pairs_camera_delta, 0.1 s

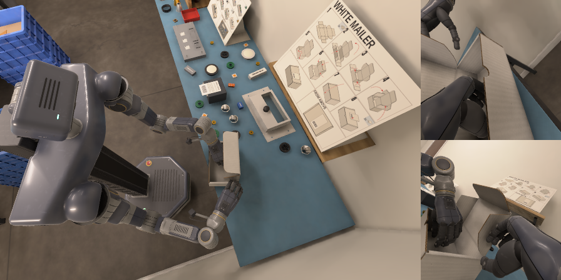R 90 209 887, 34 -32 88, 36 -83 -44, 30, tips 15 24 124, 21 68 125, 4 70 125, -13 71 121, -28 73 109. L 56 94 1046, 34 26 90, -29 -88 37, 30, tips 15 -24 124, 21 -68 125, 4 -70 125, -12 -71 122, -27 -73 109. Base. Camera 1824, -2 -38 -93

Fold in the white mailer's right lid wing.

R: position x=-2 y=-24 z=+0 rotation rx=-0.5 ry=+5.6 rz=+6.9 grip=+2 thumb thumb_x=+1 thumb_y=-1 thumb_z=+0 index index_x=+1 index_y=+4 index_z=+1 middle middle_x=+0 middle_y=+0 middle_z=+0 little little_x=+0 little_y=+0 little_z=+0 | L: position x=+0 y=+3 z=+11 rotation rx=+1.1 ry=-0.9 rz=+0.3 grip=+4 thumb thumb_x=+0 thumb_y=+0 thumb_z=+0 index index_x=+2 index_y=-8 index_z=+2 ring ring_x=+0 ring_y=+0 ring_z=+0 little little_x=+0 little_y=+0 little_z=+0 | base forward=+0 left=+0 turn_left=+0.0
